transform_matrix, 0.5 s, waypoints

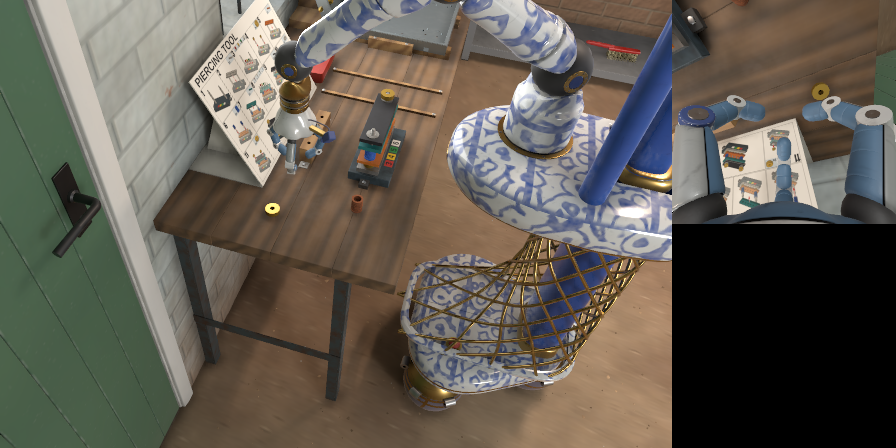R 547 164 879, -1 0 -100, 77 63 0, 46, tips 0 -31 133, 27 15 133, -27 16 132. Base. Camera 231 1048 1745, 15 -64 -75, -96 -29 5
matrix: -0.634 0.773 -0.006 0.547 0.773 0.634 0.001 0.164 0.004 -0.005 -1.000 0.879; gripper: 0.046; thumb: 0.000 -0.031 0.133; index: 0.027 0.015 0.133; middle: -0.027 0.016 0.132
base: 0.000 0.000 0.000

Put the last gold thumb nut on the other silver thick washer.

matrix: -0.746 0.666 -0.001 0.580 0.666 0.746 0.009 0.225 0.007 0.006 -1.000 0.808; thumb: 0.000 -0.031 0.132
